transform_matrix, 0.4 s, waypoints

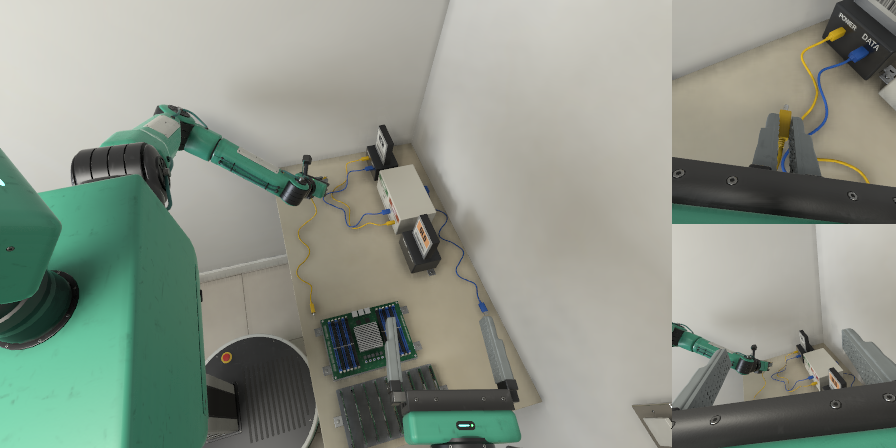R 472 -109 595, 25 96 -7, 97 -25 1, 110. L 473 565 77, 55 57 -62, 72 -69 1, 11. Base. Camera 317 -176 1019, 14 50 -85, 96 -26 0
right matrix: 0.013 0.967 0.254 0.472 0.071 -0.254 0.965 -0.109 0.997 0.005 -0.072 0.595; gripper: 0.110
left matrix: 0.420 0.722 0.549 0.473 0.450 -0.692 0.565 0.565 0.788 0.010 -0.615 0.077; gripper: 0.011
base: 0.000 0.000 0.000

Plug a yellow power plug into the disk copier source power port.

right matrix: 0.012 0.967 0.254 0.472 0.070 -0.254 0.965 -0.110 0.997 0.006 -0.071 0.595
left matrix: 0.565 0.346 0.749 0.559 0.219 -0.938 0.269 0.534 0.795 0.012 -0.606 0.076; gripper: 0.000
